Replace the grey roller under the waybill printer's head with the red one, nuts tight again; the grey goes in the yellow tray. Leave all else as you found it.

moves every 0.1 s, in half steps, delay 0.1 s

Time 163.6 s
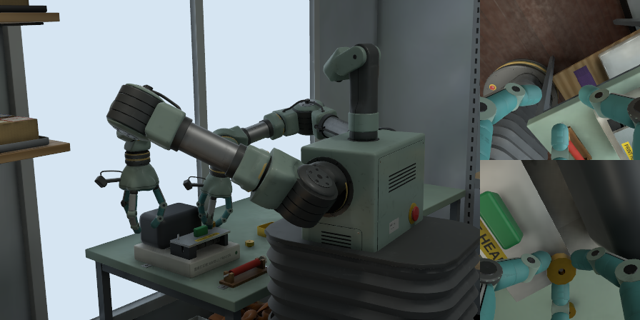C512 R478643697481598508503493600022t500482645i517510646m484510645e553570719 L440620622500600500425500567042t500529647i525486647m475486647e453542554

R501498499532344488500t500508497i487490492m511493495
R500498500528366490500t500509496i485488490m513492493
R501498501518410492500t500510496m515492492
hold
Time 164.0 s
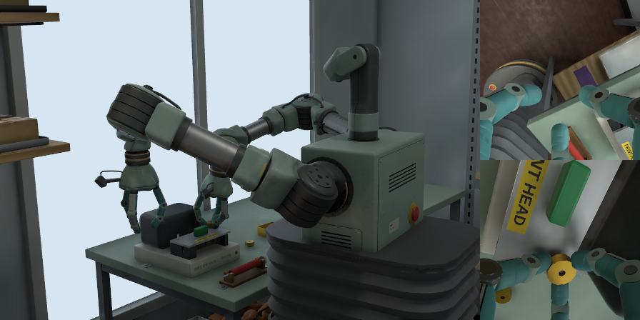C512 R478643697481598508429480568022t500482645i516511646m483510646e552565718 L440620622500600500425500567042t500529647i525486647m475486647e453542554

R500498500504482498500
Rt500508496i487489492m514493493
Rt500510496i486488491m515492492
hold
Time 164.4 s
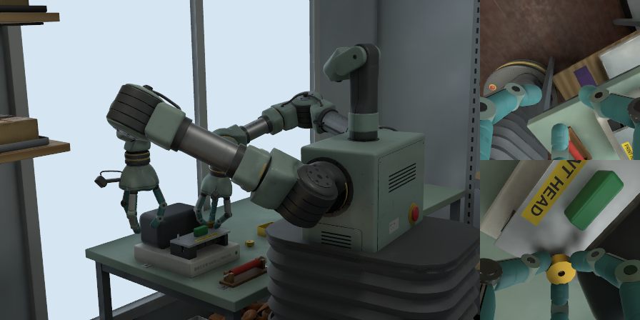C512 R478643697481598508416480551022t500482645i516510645m483510646e552565717 L440620622500600500425500567042t500529647i525486647m475486647e453542554

R501498499t500506498i492493496m509496496
Rt500501500i499500500m501500500
Rt500499500i501501500m499501500
Rt500498500i502501500m498501500
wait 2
R503496500497520503500
R504488498488564508500
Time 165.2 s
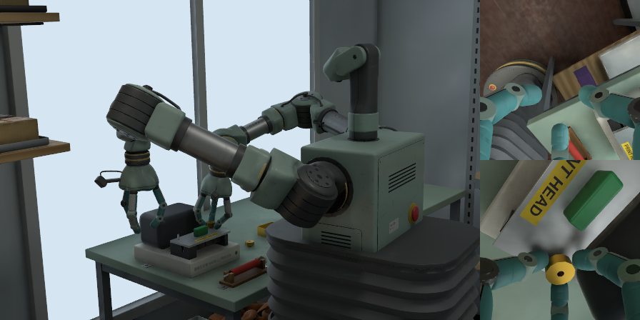C512 R478643697481598508417480551027t500479645i518512646m480511646e552565717 L440620622500600500425500567042t500529647i525486647m475486647e453542554

R506484497478608510500
R506486497472638513500
R504490498469650513500
R503496500469654513500t500501500
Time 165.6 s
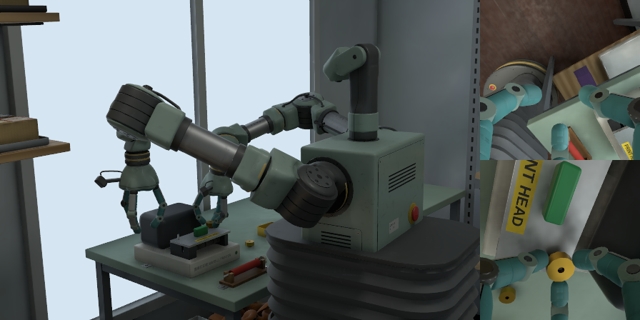C512 R478641697480598508448483584028t500479645i518512646m480511646e553566718 L440620622500600500425500567042t500529647i525486647m475486647e453542554

R503496500469656513500t500499500i501500500
R503498500469656513500t500498501i502500500m499501500e499540507
R503496500469656513500t500497501
R503498500469656513500t500497501
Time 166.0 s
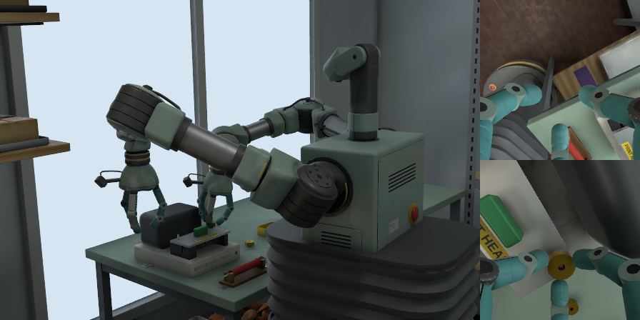C512 R478641697481598508529498596029t500479645i519512646m480511646e553570720 L440620622500600500425500567042t500529647i525486647m475486647e453542554

R503498500469656513500t500498501i501501501
R503498500469656513500
R501498499469656513500
R501498499469656513500
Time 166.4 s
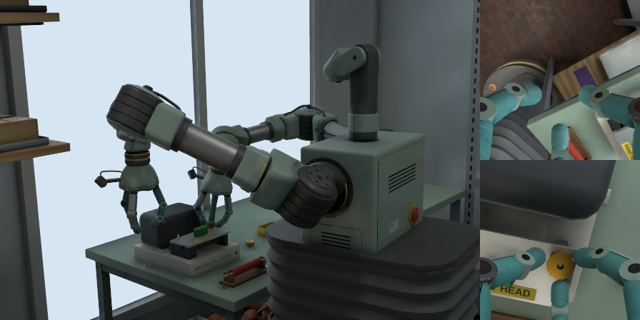C512 R478641697481598508590514541032t500476647i521512647m479512646e554576721 L440620622500600500425500567042t500529647i525486647m475486647e453542554

R501498499471656514500
R501496499471656514500
R501498499471654514500
R503498500468654514500
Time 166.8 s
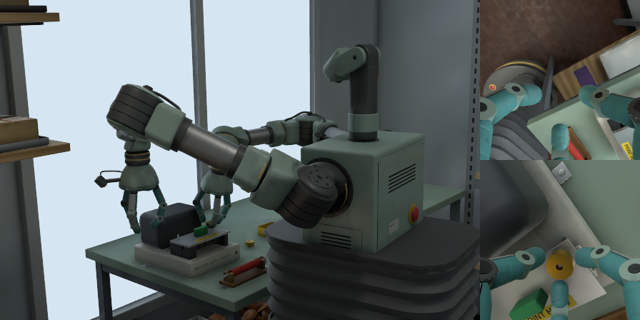C512 R478641697481598508588521458033t500476647i521513647m479512646e554581721 L440620622500600500425500567042t500529647i525486647m475486647e453542554

R503500500468656514500
R503502500468656514500
R501506499469656513500
R499508499469656513500
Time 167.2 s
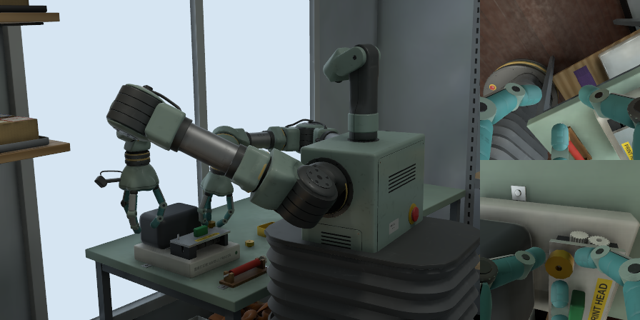C512 R478641697480598508515511402033t500476647i521513647m479512646e554590721 L440620622500600500425500567042t500529647i525486647m475486647e453542554

R499508499474634511500
R500506500482590508500
Ri501500500
R503500500496518502500
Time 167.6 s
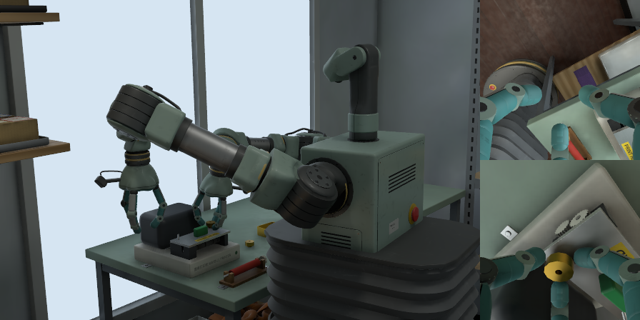C512 R478643697480598508451497413032t500476647i520512646m479512646e553595721 L440620622500600500425500567042t500529647i525486647m475486647e453542554

hold
hold
hold
Rt500505500i497499501m503498501
hold
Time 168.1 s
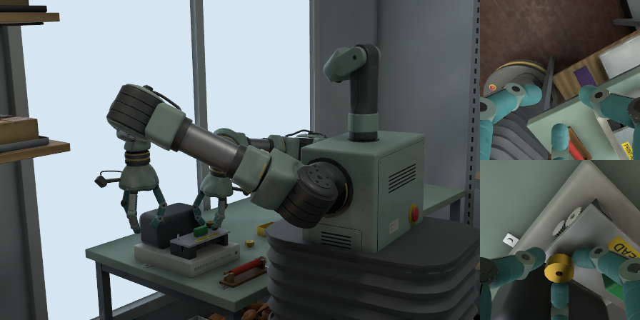C512 R478643697480598508447496416032t500476647i520511646m479512646e553595721 L440620622500600500425500567042t500529647i525486647m475486647e453542554

Rt500505500i497498500m504498500
Rt500502499i498499499m503499499
Rt500507497i492495496m509495496
Rt500512494i486491492m514491492
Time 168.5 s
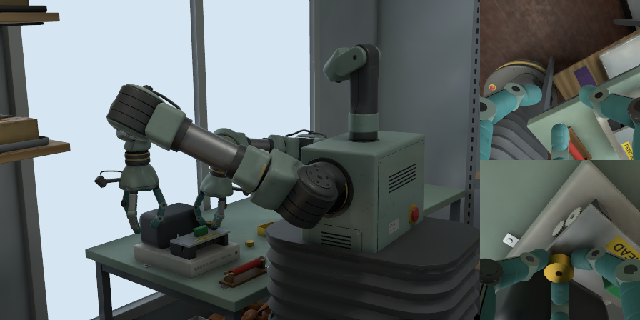C512 R478643697481598508447496415024t500480646i517510646m482510647e553595721 L440620622500600500425500567042t500529647i525486647m475486647e453542554

R501498499504478498500
R501496499512434495500t500508496i490494495m510494494
R501496499522392490500
R501496499528364490500i491494496
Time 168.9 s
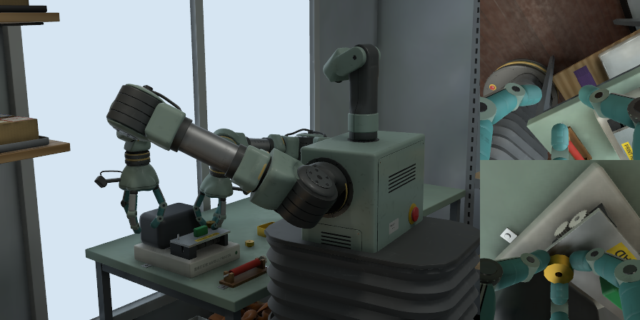C512 R478643697481598508463500407023t500480646i516510645m483509646e553594721 L440620622500600500425500567042t500529647i525486647m475486647e453542554

R501496499529352489500t500509496
R501496499532346488500
R501496499532344488500
R501496499532344488500m510496496
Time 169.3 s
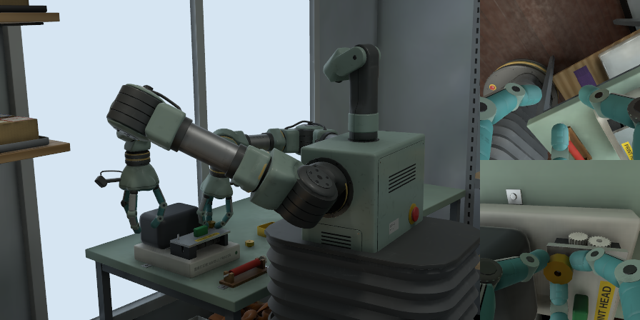C512 R478643697481598508549517414023t500480646i516510645m483508645e553586721 L440620622500600500425500567042t500529647i525486647m475486647e453542554

R501496499531344487500
R501496499531344487500
R501498499531344487500i491492495m508496497
R501498499532344488500
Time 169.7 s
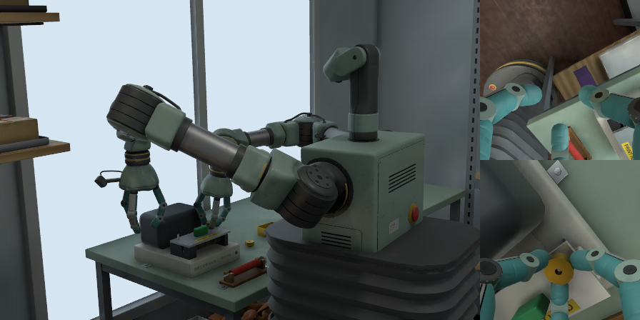C512 R478643697481598507596520483023t500480646i517510646m484509644e553580721 L440620622500600500425500567042t500529647i525486647m475486647e453542554

R501498499532344488500
R501498499532344488500
R501498499532344488500i490492494m507496498
R501498499532344488500t500510496i488491493m508496497
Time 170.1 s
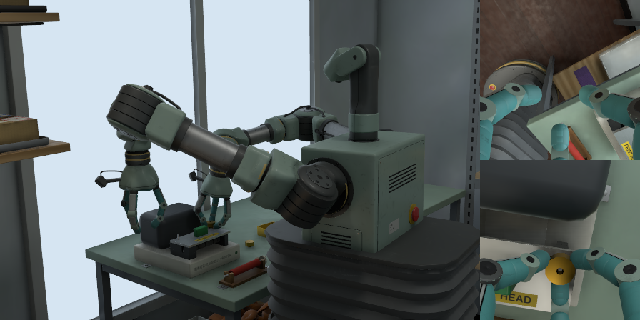C512 R478643697481598508583512555022t500481646i517510646m484509644e553575720 L440620622500600500425500567042t500529647i525486647m475486647e453542554

R501498499531344487500m509495497
R501498499531344487500t500510496i486490492m510494496
R501498499531344487500t500508496i489491493m508495497
R501498499532344488500t500507497
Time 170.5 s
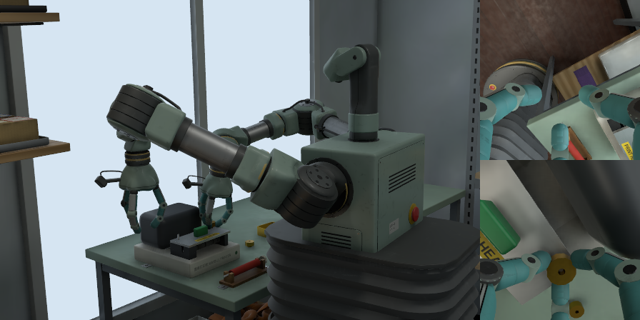C512 R478643697481598508514495599022t500482645i517510646m484510645e553570719 L440620622500600500425500567042t500529647i525486647m475486647e453542554

R501498499532344488500t500508497i487490492m510494496
R501498499532344488500t500509496i485489491m513492494
R500500500528366490500t500511495i484488489m515492492
R500500500519410493500
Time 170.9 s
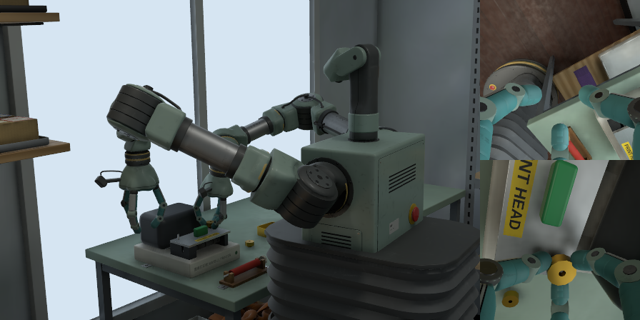C512 R478643697481598508429481568022t500482645i516510646m483510646e552565718 L440620622500600500425500567042t500529647i525486647m475486647e453542554

Rt500510496m516492492
R500498500504482498500i485488490
hold
hold
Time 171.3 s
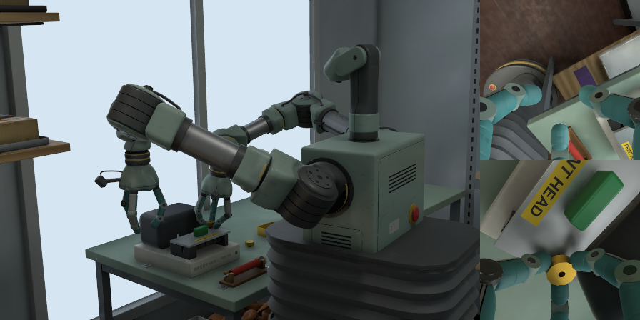C512 R478643697481598508416480551022t500482645i516510645m483510646e552564717 L440620622500600500425500567042t500529647i525486647m475486647e453542554

hold
hold
Rt500506498i492493496m509496496
Rt500501500i499499500m501500500
Rt500499500i501501500m499501500
Rt500498500i502501500m498501500
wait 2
R503496500494520503500
R504488498488564508500
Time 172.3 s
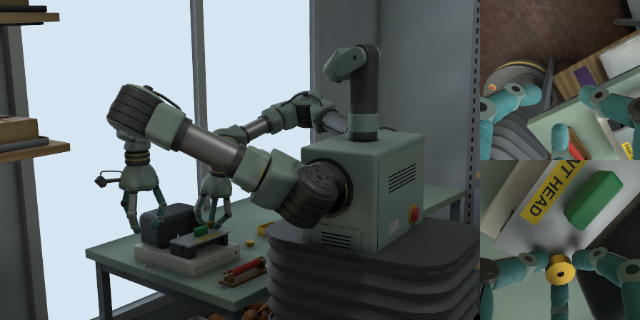C512 R478643697481598508417480551027t500479645i518512646m480511647e552564717 L440620622500600500425500567042t500529647i525486647m475486647e453542554

R507484498479608511500
R506486497474638511500
R504490498471650511500t500500499
R503496500469654513500
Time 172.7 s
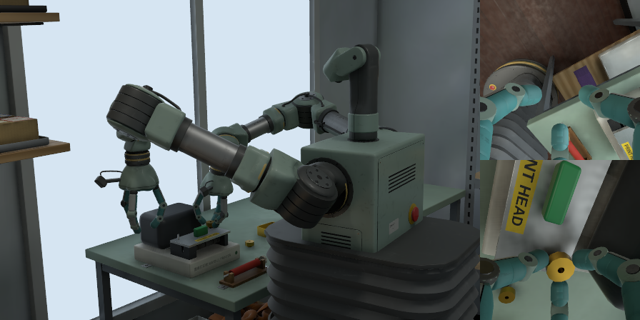C512 R478641697480598508457484589028t500479645i518512646m480511647e553566718 L440620622500600500425500567042t500529647i525486647m475486647e453542554

R503496500469656513500t500499500i501500500m499501500
R503498500468656514500t500499501e502540510
R501498499468656514500t500498501i502500500
R503498500469656513500t500498501
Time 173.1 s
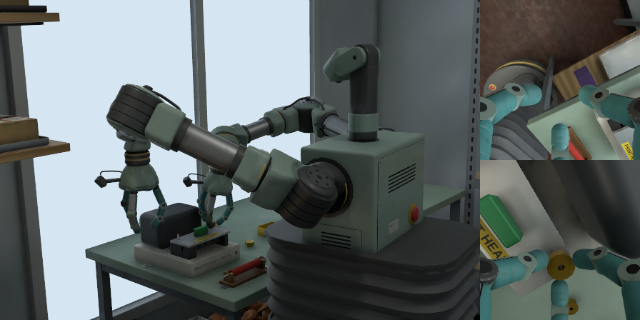C512 R478641697481598508529498596029t500479645i519512646m479512647e553569719 L440620622500600500425500567042t500529647i525486647m475486647e453542554

R503498500469656513500t500498501
R503498500469656513500i501501500
R501498499469656513500
R501498499469656513500t500499500
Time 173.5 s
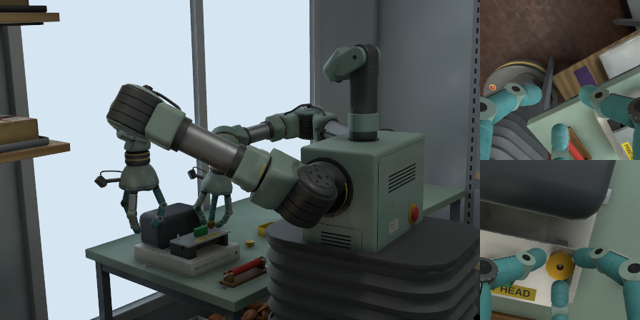C512 R478641697481598508594516531032t500476646i520512646m479512647e554576721 L440620622500600500425500567042t500529647i525486647m475486647e453542554

R501496499469656513500
R503498500469656513500
R504498498469656513500
R503498500469654513500
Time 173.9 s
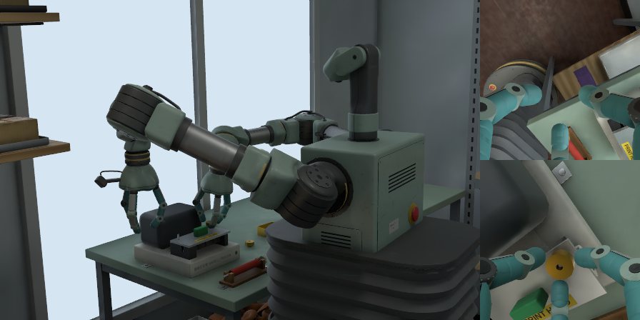C512 R478641697481598508588521458033t500476646i521512646m479512647e554580721 L440620622500600500425500567042t500529647i525486647m475486647e453542554

R501500499469654513500
R500502500469656513500
R500506500469656513500
R500508500469656513500
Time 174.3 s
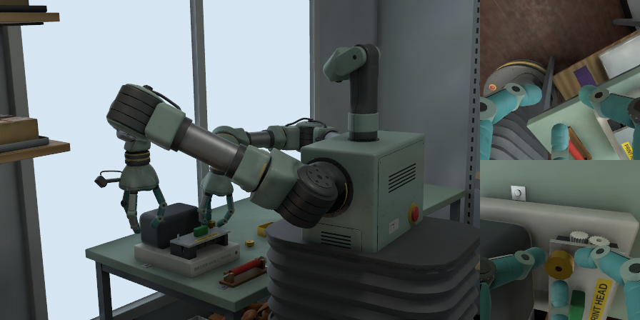C512 R478641697481598508526513404033t500475646i521512646m479512647e554587721 L440620622500600500425500567042t500529647i525486647m475486647e453542554

R500508500474634511500
R501504499482590508500
R501502499
Ri501500501
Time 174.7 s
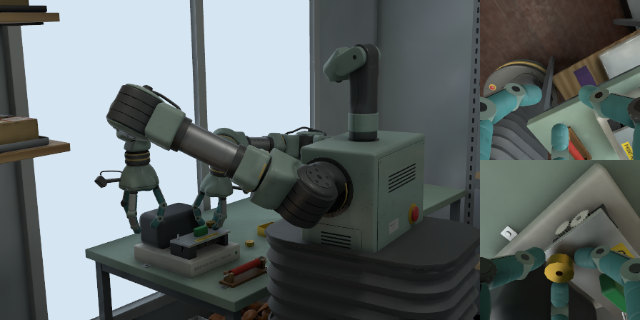C512 R478643697481598508454498411033t500475646i521512646m479512647e553593721 L440620622500600500425500567042t500529647i525486647m475486647e453542554

R501498499500506500500
hold
hold
hold
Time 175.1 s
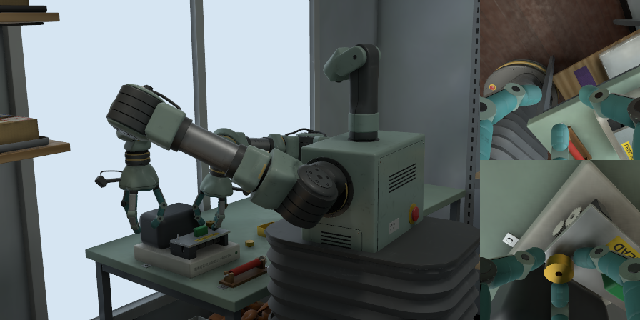C512 R478643697481598508447496415032t500475646i520511646m479512647e553594721 L440619622500600500425500567042t500529647i525486647m475486647e453542554

Rt500504500i497498500m504498500
Ri496498500
Rt500504500m504498500
Rt500501500i499500500m502499499
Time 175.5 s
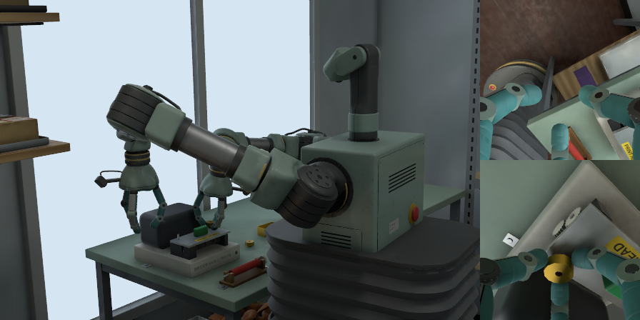C512 R478643697481598508447496415026t500479646i518510646m482510647e553594721 L440620622500600500425500567042t500529647i525486647m475486647e453542554

Rt500505498i493496497m507496496
Rt500510495i487492493m514492492
Rt500513494i484490491m517490491
Rt500510495i487492493m514492493
R503496500504480498500t500507497i490494495m510494495
R503496500511440497500
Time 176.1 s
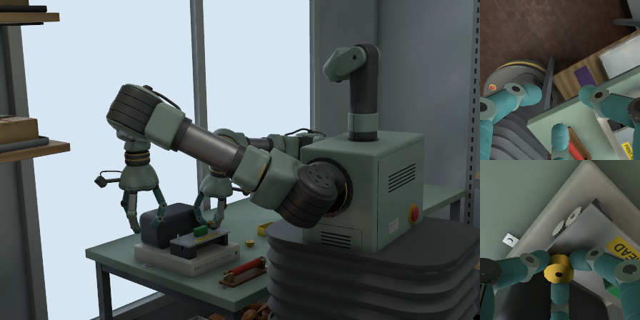C512 R478643697481598508447497415022t500480645i516509645m484509646e553594721 L440620622500600500425500567042t500529647i525486647m475486647e453542554

R503496500519400493500
R503496500525374490500
R501498499528364490500
R501496499529360489500
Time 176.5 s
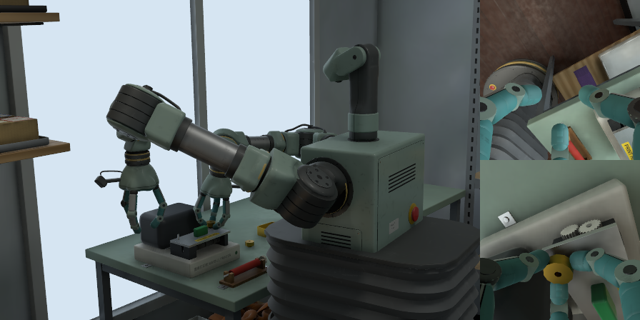C512 R478643697481598508495507400023t500480646i516510645m483509646e553591721 L440620622500600500425500567042t500529647i525486647m475486647e453542554

R501498499529358489500
R500498500529358489500t500509496i491492495m512496495
R500498500529358489500m511497496
R500498500529356489500m511496496
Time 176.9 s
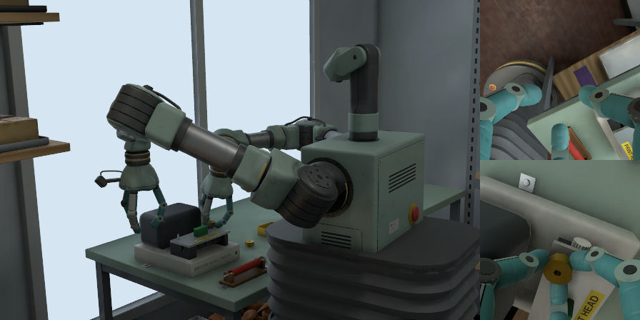C512 R478643697481598508565519427023t500480646i516510645m484508645e553584721 L440619622500600500425500567042t500529647i525486647m475486647e453542554

R500498500529356489500t500511495i488491494m512495495
R500496500529356489500t500512494i486490492m513493494
R500496500529358489500t500513494i485489491m514493493
R501496499529358489500
